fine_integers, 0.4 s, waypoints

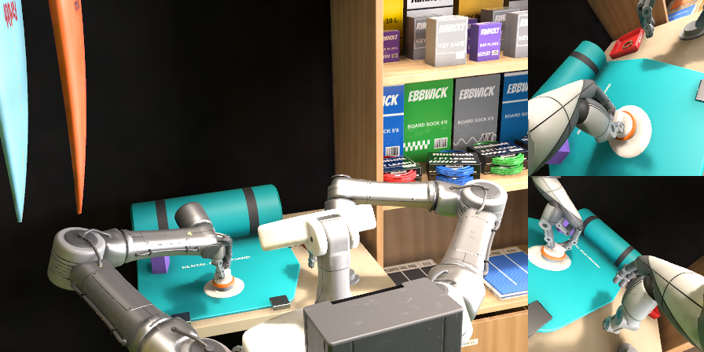R 627 -157 93, 31 5 -95, 94 17 31, 72, tips 11 7 134, 25 95 136, 7 95 136, -11 95 132. L 692 51 50, 2 1 -100, -78 63 -1, 11, tips 17 -41 133, 15 -75 137, 4 -62 134, -12 -46 60. Base. Camera -758 350 863, 90 -27 -34, -31 -95 -7
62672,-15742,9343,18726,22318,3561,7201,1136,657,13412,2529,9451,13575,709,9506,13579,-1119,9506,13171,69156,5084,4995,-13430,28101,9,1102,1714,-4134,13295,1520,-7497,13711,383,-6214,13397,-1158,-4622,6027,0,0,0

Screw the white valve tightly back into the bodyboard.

62772,-15730,9260,18733,22327,3546,7213,1104,674,13411,2526,9470,13575,706,9525,13581,-1114,9455,13166,69610,5179,5027,-9630,29884,49,0,2099,-7648,11404,2150,-4145,12582,571,-4593,12569,-1161,-4625,6020,0,-1,0
